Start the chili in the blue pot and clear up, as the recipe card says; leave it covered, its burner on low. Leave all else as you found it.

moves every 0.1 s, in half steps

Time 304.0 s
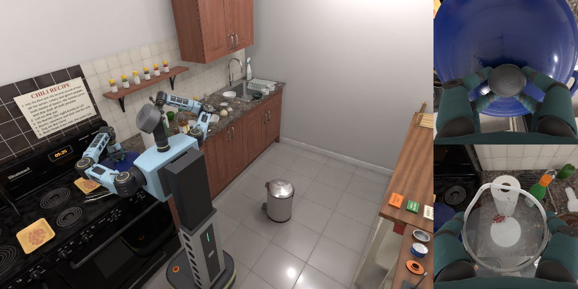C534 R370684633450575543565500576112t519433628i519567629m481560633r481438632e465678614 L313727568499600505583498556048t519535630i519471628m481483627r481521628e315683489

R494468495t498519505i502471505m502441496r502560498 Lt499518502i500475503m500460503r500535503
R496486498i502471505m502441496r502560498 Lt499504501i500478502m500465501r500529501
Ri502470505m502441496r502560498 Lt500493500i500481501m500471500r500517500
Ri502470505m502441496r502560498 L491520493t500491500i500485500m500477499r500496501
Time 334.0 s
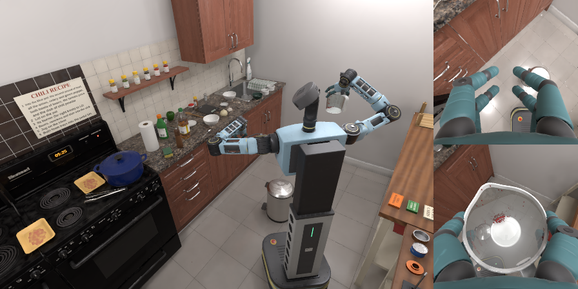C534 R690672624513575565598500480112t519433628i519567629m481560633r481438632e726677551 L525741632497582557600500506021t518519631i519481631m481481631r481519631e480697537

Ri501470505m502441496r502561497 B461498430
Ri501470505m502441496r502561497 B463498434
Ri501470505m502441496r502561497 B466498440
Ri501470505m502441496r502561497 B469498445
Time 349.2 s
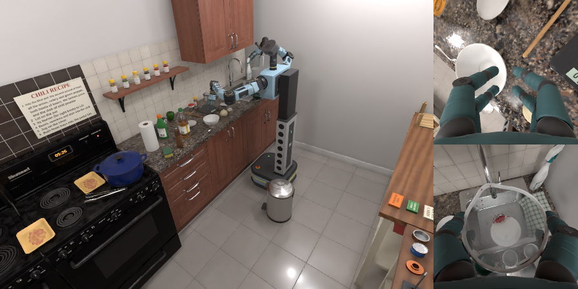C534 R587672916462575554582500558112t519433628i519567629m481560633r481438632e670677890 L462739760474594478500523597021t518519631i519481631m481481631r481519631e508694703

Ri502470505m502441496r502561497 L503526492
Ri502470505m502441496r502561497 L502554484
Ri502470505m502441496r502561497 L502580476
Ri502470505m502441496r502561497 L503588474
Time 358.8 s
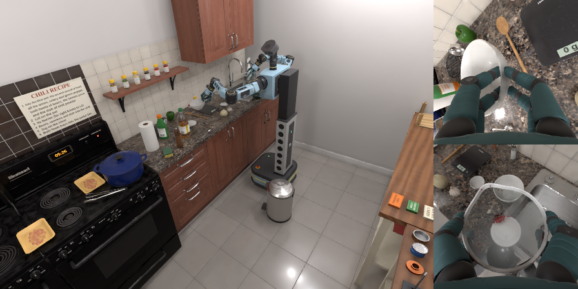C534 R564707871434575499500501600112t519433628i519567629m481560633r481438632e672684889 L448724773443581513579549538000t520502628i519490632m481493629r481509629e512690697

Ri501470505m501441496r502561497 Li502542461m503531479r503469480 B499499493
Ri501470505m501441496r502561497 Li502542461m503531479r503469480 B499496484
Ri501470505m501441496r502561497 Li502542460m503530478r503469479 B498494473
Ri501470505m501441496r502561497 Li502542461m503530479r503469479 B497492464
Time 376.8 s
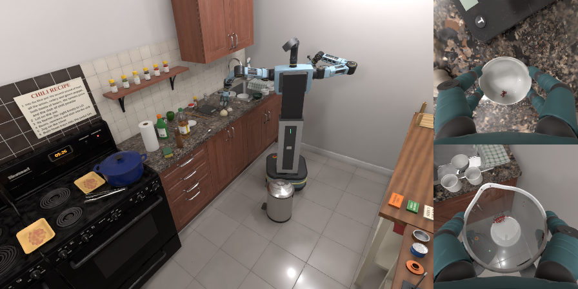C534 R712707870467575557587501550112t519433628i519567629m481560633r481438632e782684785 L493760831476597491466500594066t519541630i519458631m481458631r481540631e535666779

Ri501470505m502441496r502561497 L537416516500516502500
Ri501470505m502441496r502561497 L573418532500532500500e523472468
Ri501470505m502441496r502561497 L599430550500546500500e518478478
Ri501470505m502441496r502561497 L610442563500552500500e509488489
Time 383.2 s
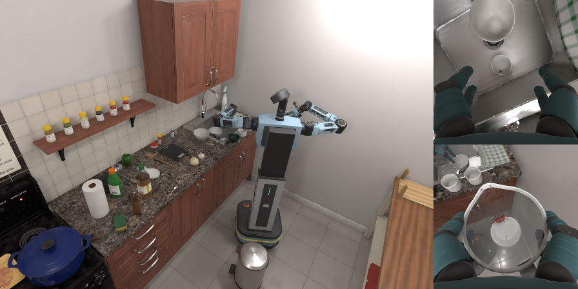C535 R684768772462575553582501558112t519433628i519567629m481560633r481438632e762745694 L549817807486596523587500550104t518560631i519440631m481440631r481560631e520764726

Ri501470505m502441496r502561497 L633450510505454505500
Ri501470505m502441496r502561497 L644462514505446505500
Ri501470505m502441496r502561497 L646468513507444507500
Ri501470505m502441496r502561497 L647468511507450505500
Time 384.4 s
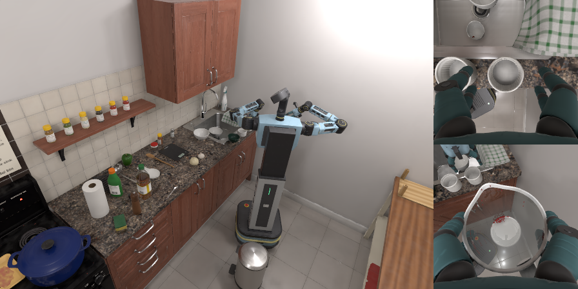C535 R685768772461575553582501558112t519433628i519567629m481560633r481438632e762745693 L601805811472594519557500582104t518560631i519440631m481440631r481560631e556763754

Ri501470505m502441496r502561497
Ri501470505m502441496r502561497
Ri501470505m501441496r502561497
Ri501470505m501441496r502561497 L496500497
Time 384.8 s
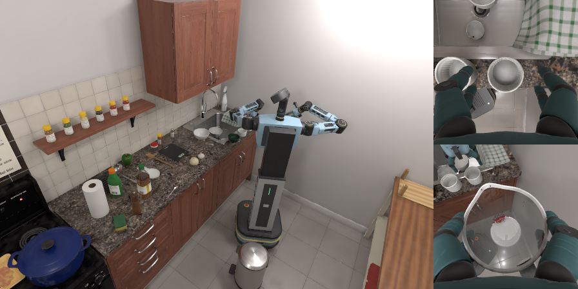C535 R685768772461575553582501558112t519433628i519567629m481560633r481438632e762745693 L601805811472594519557500582104t518560631i519440631m481440631r481560631e556763754

Ri501470505m501441496r502561497
Ri501470505m501441496r502561497
Ri501470505m501441496r502561497
Rt499519505i501470505m501441496r502561497
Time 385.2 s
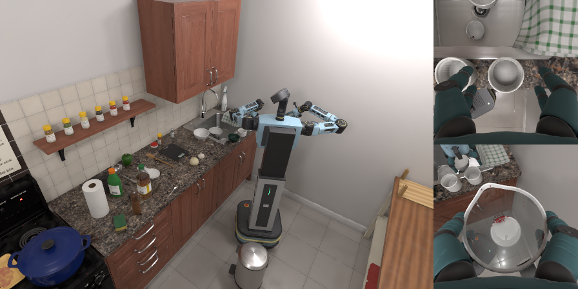C535 R685768772461575553582501558112t519433628i519567629m481560633r481438632e762745693 L601805811472594519557500582104t518560631i519440631m481440631r481560631e556763754

Ri501470505m501441496r502561497
Ri501470505m501441496r502561497
Ri501470505m501441496r502561497
Ri501470505m501441496r502561497 L498502498
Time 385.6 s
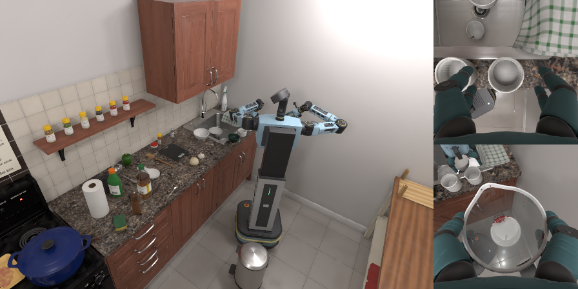C535 R685768772461575553582501558112t519433628i519567629m481560633r481438632e762745693 L601805811472594519557500582104t518560631i519440631m481440631r481560631e556763754

Ri501470505m501441496r502561497 L498526498
Ri501470505m501441496r502561497 L496556499
Ri501470505m501441496r502561497 L496582499
Ri501470505m501441496r502561497 L496590497
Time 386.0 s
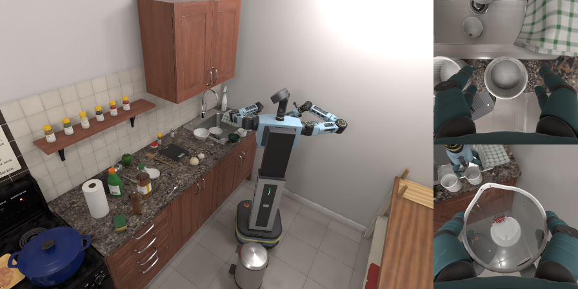C535 R685768772461575553582501558112t519433628i519567629m481560633r481438632e762745693 L600815811472594519557501582104t518560631i519440631m481440631r481560631e556766753

Ri501470505m501441496r502561497 L498574498
Ri501470505m501441496r502561497 L498552498
Ri501470505m501441496r502561497 L500526498
Ri501470505m501441496r502561497 L498510498
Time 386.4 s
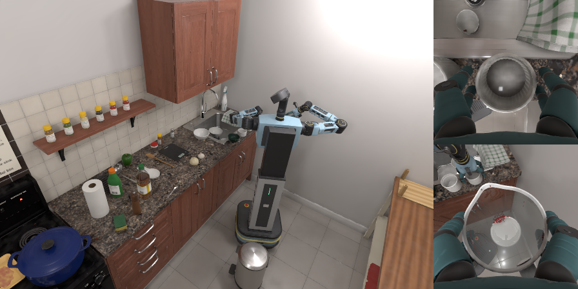C535 R685768772461575553582501558112t519433628i519567629m481560633r481438632e762745693 L600824811472594519557501582104t518560631i519440631m481440631r481560631e556770752

Ri501470505m501441496r502561497
Ri501470505m501441496r502561497 Lt500494500i500504500m500506500r500495500
Ri501470505m501441496r502561497 Li500505500
Ri501470505m501441496r502561497 Lt500494500m500506500r500495500
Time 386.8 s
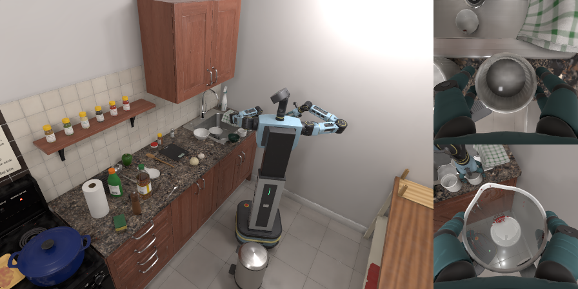C535 R685768772461575553582501558112t519433628i519567629m481560633r481438632e762745693 L600824811472594519557500582095t518555631i519444631m481445631r481556631e556770752

Ri501470505m501441496r502561497 Lt500494500i500504500m500505500r500495500
Ri501470505m501441496r502561497 Lt500494500i500504500m500506500r500495500
Ri501470505m501441496r502561497 Lt500494500i500504500m500506500r500495500
Ri501470505m501441496r502561497 Lt500494500i500504500m500506500r500495500
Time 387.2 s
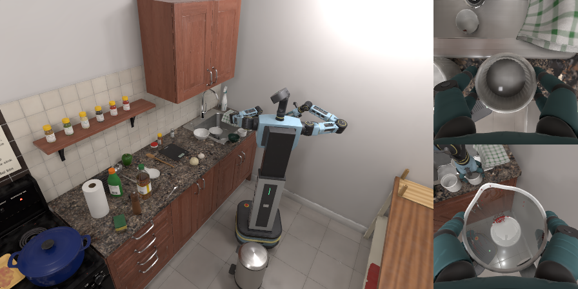C535 R685768772461575553582501558112t519433628i519567629m481560633r481438632e762745693 L600824811472594519557500582084t518548631i519448631m481451631r481551631e556770752

Ri501470505m501441496r502561497 Lt500494500i500504500m500506500r500495500
Ri501470505m501441496r502561497 Lt500499500i500504500m500506500r500495500
Ri501470505m501441496r502561497 Li500504500m500501500r500495500
Ri501470505m501441496r502561497 Li500499500r500495500
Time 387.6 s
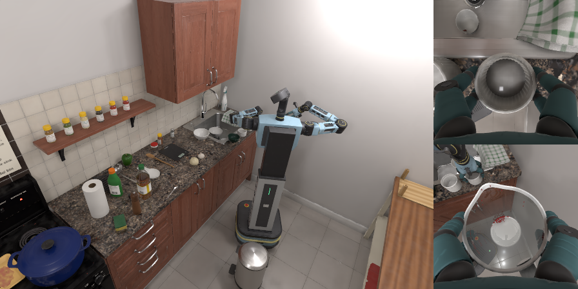C535 R685768772461575553582501558112t519433628i519567629m481560633r481438632e762745693 L600824811472594519557500582079t518547631i519451631m481453631r481547631e556770752

Ri501470505m501441496r502561497 Lt500493501i500507501m500509501r500492501
Ri501470505m501441496r502561497 Lt500481499i500525499m500527498r500475498
Ri501470505m501441496r502561497 Lt500471496i500542493m500543491r500459492
Ri501470505m501441496r502561497 Lt500468494i500546490m500548488r500455489
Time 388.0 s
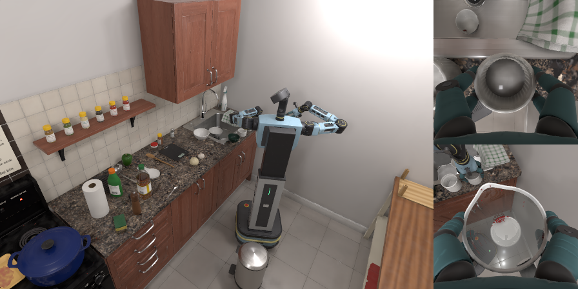C535 R685768772461575553582501558112t519433628i519567629m481560633r481438632e762745693 L600824811472594519557500582073t519544631i519454631m481455631r481544631e556770752

Ri501470505m501441496r502561497
Ri501470505m501441496r502561497
Ri501470505m501441496r502561497 Lr500456488
Ri501470505m501441496r502561497
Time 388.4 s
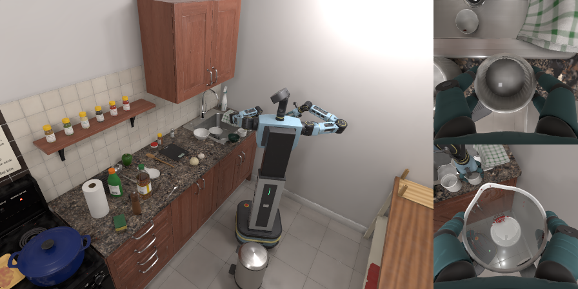C535 R685768772461575553582501558112t519433628i519567629m481560633r481438632e762745693 L600824811472594519557500582072t519543631i519454631m481455631r481544631e556770752

Ri501470505m501441496r502561497
Ri501470505m501441496r502561497
Ri501470505m501441496r502561497
Ri501470505m501441496r502561497
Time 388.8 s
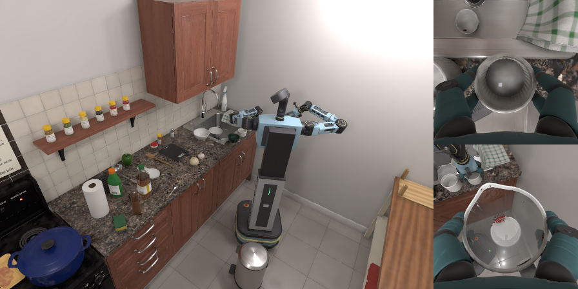C535 R685768772461575553582501558112t519433628i519567629m481560633r481438632e762745693 L600824811472594519557500582072t519543631i519454631m481455631r481544631e556770752

Ri501470505m501441496r502561497
Ri501470505m501441496r502561497
Ri501470505m501441496r502561497
Ri501470505m501441496r502561497
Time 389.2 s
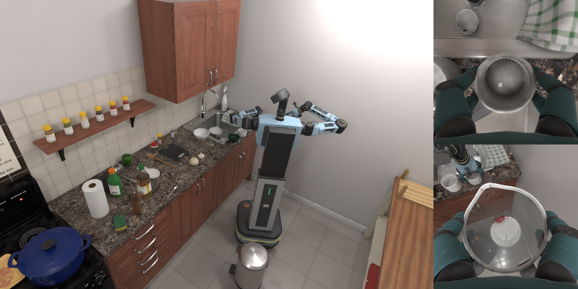C535 R685768772461575553582501558112t519433628i519567629m481560633r481438632e762745693 L600824811472594519557500582072t519543631i519454631m481455631r481544631e556770752

Ri501470505m501441496r502561497
Ri501470505m501441496r502561497
Ri501470505m501441496r502561497
Ri501470505m501441496r502561497
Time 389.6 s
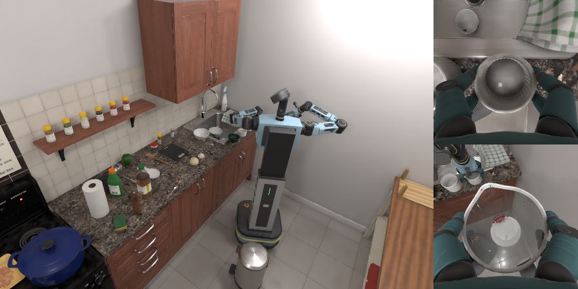C535 R685768772461575553582501558112t519433628i519567629m481560633r481438632e762745693 L600824811472594519557500582072t519543631i519454631m481455631r481544631e556770752

Ri501470505m501441496r502561497
Ri501470505m501441496r502561497
Ri501470505m501441496r502561497
Ri501470505m501441496r502561497
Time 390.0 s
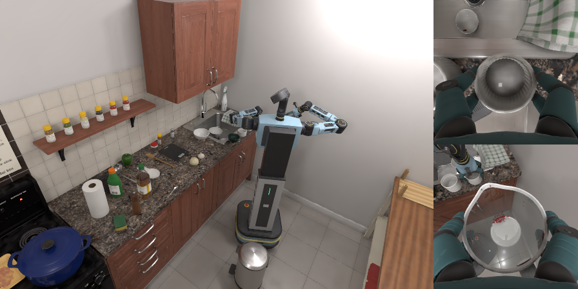C535 R685768772461575553582501558112t519433628i519567629m481560633r481438632e762745693 L600824811472594519557500582072t519543631i519454631m481455631r481544631e556770752

Ri501470505m501441496r502561497
Ri501470505m501441496r502561497
Ri501470505m501441496r502561497
Ri501470505m501441496r502561497
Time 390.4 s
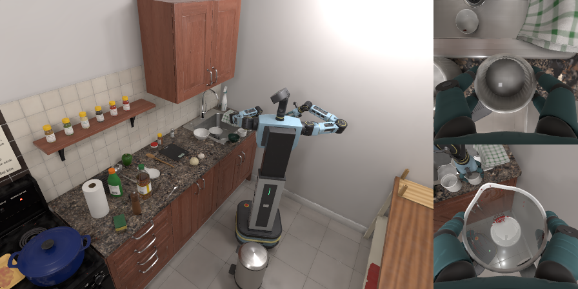C535 R685768772461575553582501558112t519433628i519567629m481560633r481438632e762745693 L600824811472594519557500582072t519543631i519454631m481455631r481544631e556770752

Ri501470505m501441496r502561497
Ri501470505m501441496r502561497
Ri501470505m501441496r502561497
Ri501470505m501441496r502561497
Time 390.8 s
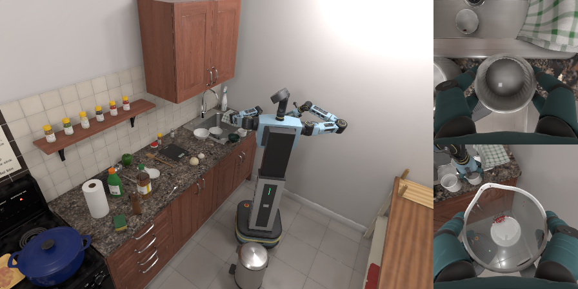C535 R685768772461575553582501558112t519433628i519567629m481560633r481438632e762745693 L600824811472594519557500582072t519543631i519454631m481455631r481544631e556770752

Ri501470505m501441496r502561497
Ri501470505m501441496r502561497 L500498498
Ri501470505m501441496r502561497 L500488498
Ri501470505m501441496r502561497 L500474498502500500500
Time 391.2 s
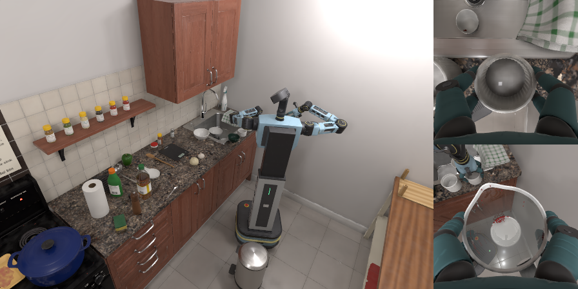C535 R685768772461575553582501558112t519433628i519567629m481560633r481438632e762745693 L600824811472594519557500582072t519543631i519454631m481455631r481544631e556770752

Ri501470505m501441496r502561497 L498448500
Ri501470505m501441496r502561497 L492430500502504500500
Ri501470505m501441496r502561497 L467438510500522500500
Ri501470505m501441496r502561497 L441462521500542500500
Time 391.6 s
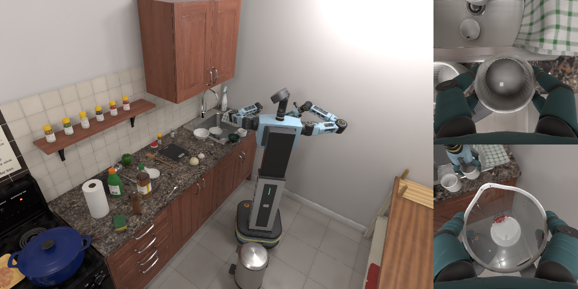C535 R685768772461575553582501558112t519433628i519567629m481560633r481438632e762745693 L598813812473594522562500578072t519543631i519454631m481455631r481544631e554766752

Ri501470505m501441496r502561497 L414488532500558500500
Ri501470505m501441496r502561497 L401502537500566498500
Ri501470505m501441496r502561497 L396508541500570500500
Ri501470505m501441496r502561497 L396510541500570500500i501544490m501547487r501456488
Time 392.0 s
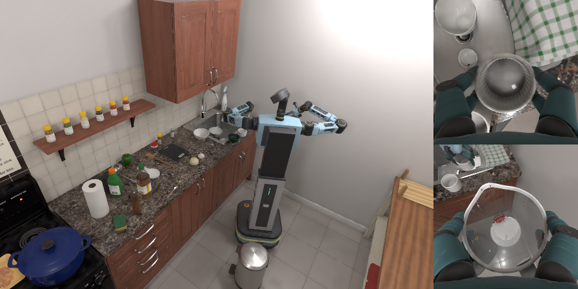C535 R685768772461575553582501558112t519433628i519567629m481560633r481438632e762745693 L582814820484594530587500549072t519543631i519454631m481455631r481544631e541763747

Ri501470505m501441496r502561497 L400512539502570500500i501544490m501547487r501456488
Ri501470505m501441496r502561497 L403516536502566500500i501544490m501547487r501456488
Ri501470505m501441496r502561497 L414526534502560500500i501544490m501547487r501456488
Ri501470505m501441496r502561497 L425540530502550500500i501544490m501547487r501456488
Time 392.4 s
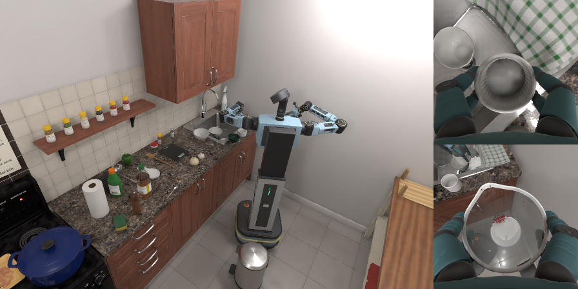C535 R685768772461575553582501558112t519433628i519567629m481560633r481438632e762745693 L566818826496594534599500512072t519543631i519454631m481455631r481544631e532762741

Ri501470505m501441496r502561497 L440558523502540500500i501544490m501547487r501456488
Ri501470505m501441496r502561497 L454574515500532500500i501544490m501547487r501456488
Ri501470505m501441496r502561497 L469590510500522500500i501544490m501547487r501456488
Ri501470505m501441496r502561497 L483604505i502544490m501547487r501456488
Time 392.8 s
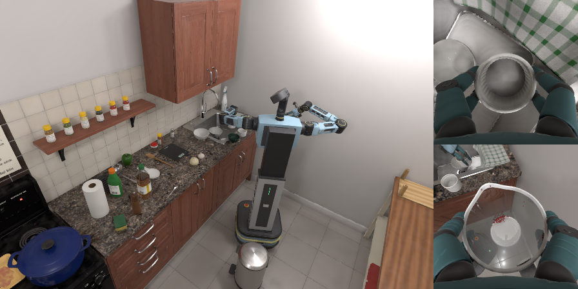C535 R685768772461575553582501558112t519433628i519567629m481560633r481438632e762745693 L559831830503594534600499493072t519543631i519454631m481455631r481544631e532765739

Ri501470505m501441496r502561497 L494614501502506500500i502544490m501547487r502456488
Ri501470505m501441496r502561497 L498620498i502544490m502547487r502456488
Ri501470505m501441496r502561497 L503622495i502544490m502547487r502456488
Ri501470505m501441496r502561497 L503620495i502544490m502547487r502456488
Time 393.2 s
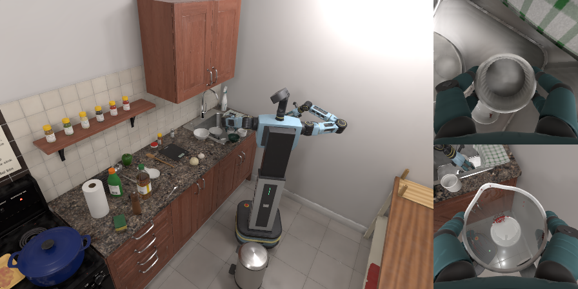C535 R685768772461575553582501558112t519433628i519567629m481560633r481438632e762745693 L558852830504594534600499491072t519543631i519454631m481455631r481544631e538773741

Ri501470505m501441496r502561497 L503604495i502544490m502547487r502456488
Ri501470505m501441496r502561497 L503582495i502544490m502547487r502456488
Ri501470505m501441496r502561497 L503554495i502544490m502547487r502456488
Ri501470505m501441496r502561497 L503532496t499477497i501534495m501536493r501466493
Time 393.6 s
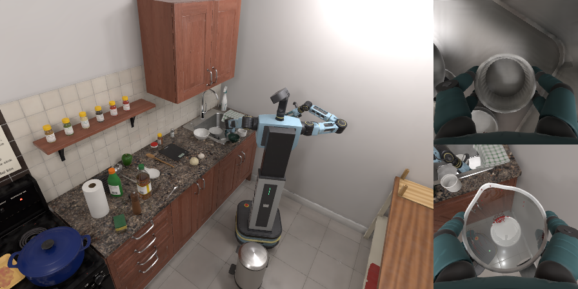C535 R685768772461575553582501558112t519433628i519567629m481560633r481438632e762745693 L558865830504594534600499492072t519543631i519454631m481455631r481544631e546780742

Ri501470505m501441496r502561497 L503516496t500492500i501512500m500513500r500488500
Ri501470505m501441496r502561497 Lt500501500i500499500m500499500r500501500
Ri501470505m501441496r502561497 Lt500503500i500497500m500497500r500503500
Ri501470505m501441496r502561497 Lt500505500i500495500m500496500r500505500
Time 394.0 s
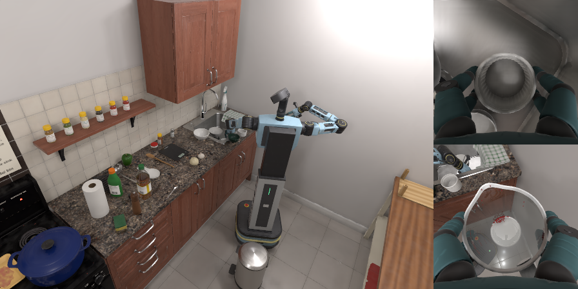C535 R685768772461575553582501558112t519433628i519567629m481560633r481438632e762745693 L558867830503594534600500492079t519547631i519451631m481452631r481547631e548781743

Ri501470505m501441496r502561497 Lt500512500i500489500m500489500r500512500
Ri501470505m501441496r502561497 Lt499512500i500488500
Ri501470505m501441496r502561497 Lt499506500i500495500m500494500r500506500
Ri501470505m501441496r502561497 Li500501500m500499500
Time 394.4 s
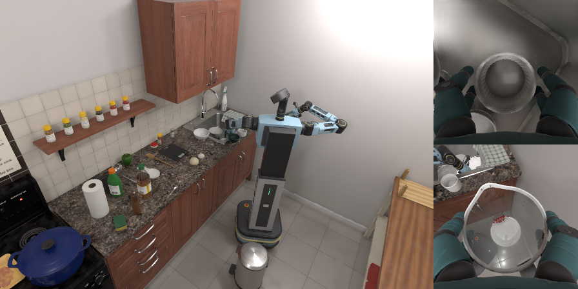C535 R685768772461575553582501558112t519433628i519567629m481560633r481438632e762745693 L558867830503594534600500492099t518557631i519442631m481443631r481556631e548781743

Ri501470505m501441496r502561497 Lt500498500
Ri501470505m501441496r502561497
Ri501470505m501441496r502561497
Ri501470505m501441496r502561497
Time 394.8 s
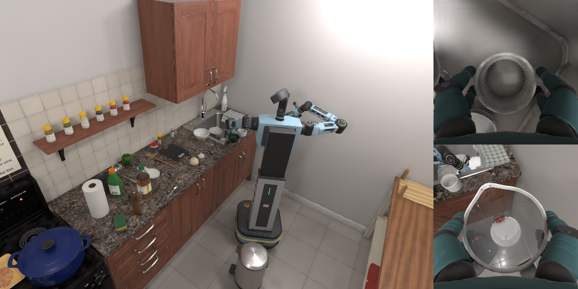C535 R685768772461575553582501558112t519433628i519567629m481560633r481438632e762745693 L558867830503594534600499492095t519556631i519444631m481444631r481556631e548781743

Ri501470505m501441496r502561497
Ri501470505m501441496r502561497
Ri501470505m501441496r502561497
Ri501470505m501441496r502561497
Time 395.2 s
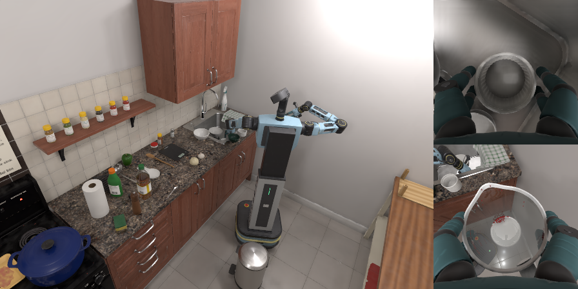C535 R685768772461575553582501558112t519433628i519567629m481560633r481438632e762745693 L558867830503594534600499492095t519556631i519444631m481444631r481556631e548781743

Ri501470505m501441496r502561497
Ri501470505m501441496r502561497
Ri501470505m501441496r502561497 L501496496
Ri501470505m501441496r502561497
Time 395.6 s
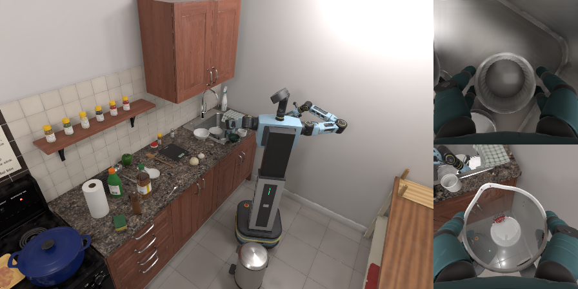C535 R685768772461575553582501558112t519433628i519567629m481560633r481438632e762745693 L558867830503594534600499492095t519556631i519444631m481444631r481556631e548781743

Ri501470505m501441496r502561497
Ri501470505m501441496r502561497
Ri501470505m501441496r502561497
Ri501470505m501441496r502561497
